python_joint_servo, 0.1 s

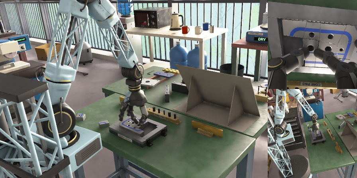R joints 23 17 11 138 -7 24 -88, 482 -91 71, 3 0 -100, 13 99 1, 9, tips 0 -19 177, 30 98 175, 0 13 179, -30 98 174. Torso joints 492. Camera -524 -843 767, 74 56 -38, 57 -82 -9
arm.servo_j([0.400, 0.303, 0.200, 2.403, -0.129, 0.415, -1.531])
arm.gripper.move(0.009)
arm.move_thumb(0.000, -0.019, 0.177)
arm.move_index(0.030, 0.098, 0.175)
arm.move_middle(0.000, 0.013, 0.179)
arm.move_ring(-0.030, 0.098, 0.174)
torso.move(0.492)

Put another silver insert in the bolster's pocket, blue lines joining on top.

arm.servo_j([0.399, 0.303, 0.199, 2.402, -0.130, 0.417, -1.531])
arm.gripper.move(0.007)
arm.move_thumb(0.000, -0.018, 0.176)
arm.move_index(0.030, 0.120, 0.161)
arm.move_middle(0.000, 0.016, 0.178)
arm.move_ring(-0.030, 0.120, 0.161)
